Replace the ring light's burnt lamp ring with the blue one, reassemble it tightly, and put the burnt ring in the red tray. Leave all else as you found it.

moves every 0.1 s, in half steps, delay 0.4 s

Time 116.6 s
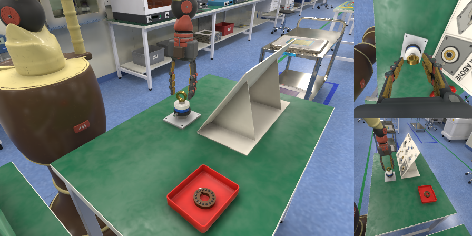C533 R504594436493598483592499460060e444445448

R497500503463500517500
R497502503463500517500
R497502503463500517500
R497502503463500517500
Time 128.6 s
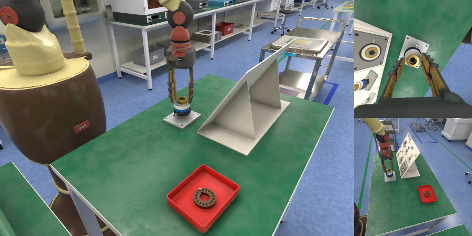C533 R504599435501600500400501508050e443444440

R498498500502386500500e512502497
R498498498500408498500
R498496498500452498500
hold
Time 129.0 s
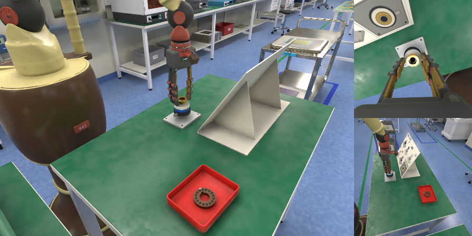C533 R503599435501600500428500431050e443444440

R498496500
hold
R498496500500500500477
hold
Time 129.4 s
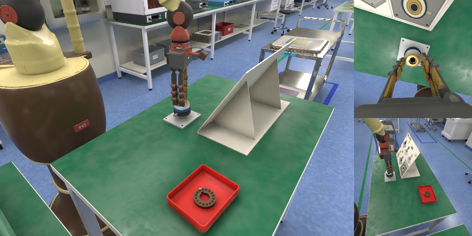C533 R503599435501600500462501407050e443444440

hold
R498496500
R498496500500522500500
R498496498500564500500
R498496498500598500500
